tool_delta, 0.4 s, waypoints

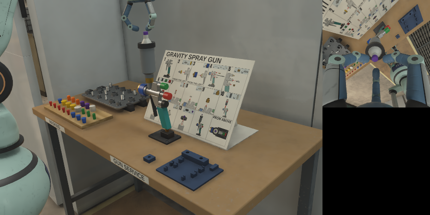R -64 110 1025, 0 100 -2, -47 -2 -88, 34, tips 0 -25 133, 21 12 133, -21 12 133. Base. Camera 1268, -2 35 94, 100 7 0

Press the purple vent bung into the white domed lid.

R473575473500500500526t500487507i511507507m489507507
